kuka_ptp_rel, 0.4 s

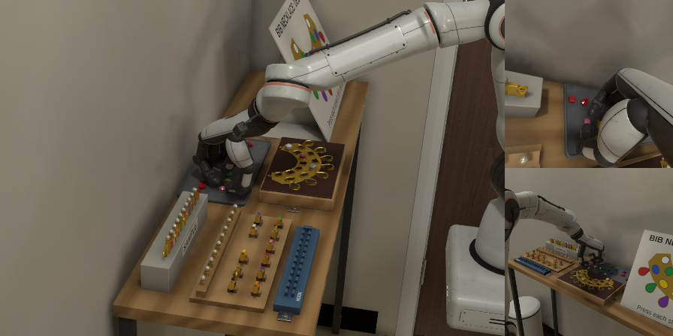R joints -18 11 103 -52 54 55, 658 109 859, 0 0 -100, 87 -49 0, 6, tips 24 47 154, 25 87 157, 9 61 105, -14 57 93, -30 56 84. Torso joints 319. Base. Camera 338 1573 1685, 16 -87 -46, -98 -19 4

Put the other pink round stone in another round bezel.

PTP_REL {A1 0.06, A2 0.13, A3 0.08, A4 -0.03, A5 -0.24, A6 0.19}
GRIP(2.6)
SET_thumb({thumb_x 0.2, thumb_y 4.3, thumb_z -0.5})
SET_index({index_x 1.0, index_y -3.9, index_z 0.2})
